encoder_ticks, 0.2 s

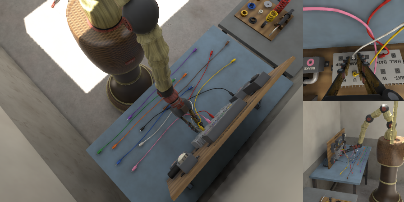R joints -8 29 87 51 -5 -49 2, 691 110 78, 86 19 -48, -21 98 2, 23. Torso joints 417. Base. Camera 679 -134 1046, -25 12 -96, 55 83 -4
1961,2378,3039,2632,1986,1488,2075,23,417,0,0,2048

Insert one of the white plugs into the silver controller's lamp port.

1962,2355,3056,2653,1987,1473,2073,24,417,0,0,2048
